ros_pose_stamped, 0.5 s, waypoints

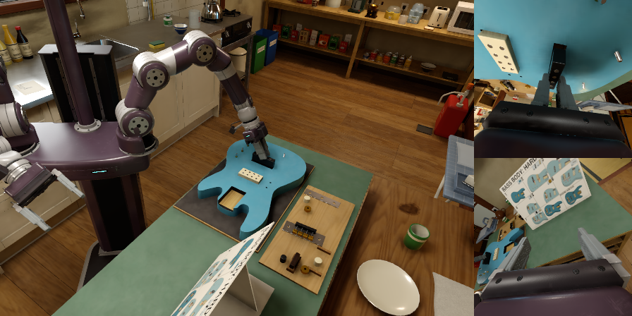R 378 43 1089, 48 72 -49, 64 -68 -37, 94. L 14 649 952, 33 40 -86, -77 64 0, 18. Base. Camera 950 356 1684, -77 15 -61, 15 99 6
right_pose: {position: {x: 0.3776, y: 0.0433, z: 1.0894}, orientation: {x: -0.832, y: -0.231, z: -0.382, w: 0.329}}
right_gripper: {position: 0.0940}
left_pose: {position: {x: 0.0138, y: 0.6486, z: 0.9515}, orientation: {x: -0.409, y: 0.872, z: 0.113, w: 0.243}}
left_gripper: {position: 0.0180}
base: {forward: 0.0000, left: 0.0000, turn_left: 0.000}

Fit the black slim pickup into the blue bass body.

right_pose: {position: {x: 0.3775, y: 0.0432, z: 1.0895}, orientation: {x: -0.832, y: -0.231, z: -0.381, w: 0.330}}
left_pose: {position: {x: 0.0138, y: 0.6478, z: 0.9394}, orientation: {x: -0.409, y: 0.871, z: 0.114, w: 0.247}}
left_gripper: {position: 0.0002}
base: {forward: 0.0003, left: 0.0000, turn_left: 0.000}
